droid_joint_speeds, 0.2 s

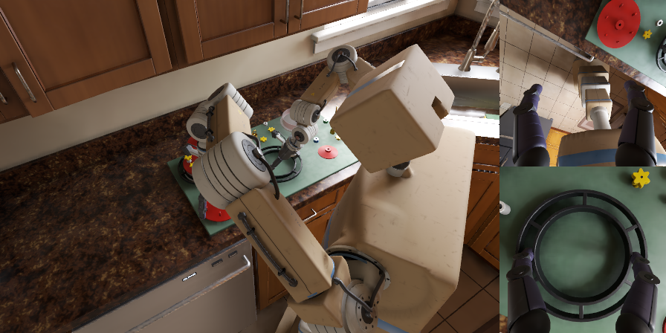R joints 104 40 -125 123 -61 -34 -94, 417 -299 28, 46 -8 -88, -15 -99 1, 126, tips 0 -81 142, 0 82 142. L joints 138 -1 -120 81 -68 52 -102, 398 96 267, 0 0 -100, 0 -100 0, 126, tips 0 75 146, 0 -74 147. Torso joints 567. Base. Camera 31 528 917, 37 -60 -70, -87 -49 -4

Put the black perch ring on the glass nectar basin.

[0.44, 0.48, 0.08, 0.13, -0.21, 0.39, -0.15, 0.00, 0.000, 0.000, 0.000, 0.000, 0.000, 0.000, 0.00, 0.00, 0.00, 0.01, 0.00, 0.00, 0.01, 0.00, 0.000, 0.000, 0.000, 0.000, 0.000, 0.000, 0.000, 0.000, 0.000, 0.00]
